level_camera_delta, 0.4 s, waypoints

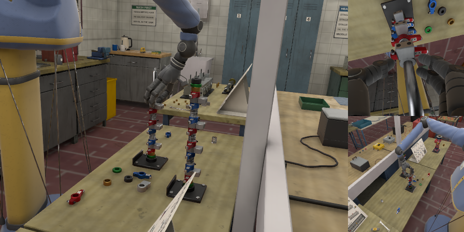R -64 312 1308, -46 88 12, -51 -15 -85, 46, tips 0 -35 176, 15 34 178, -15 33 178. Base. Camera 602, 2 28 96, 100 -6 0

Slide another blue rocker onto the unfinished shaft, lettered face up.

R554462468497533494499t500500500i500500500m500500500 B500500500
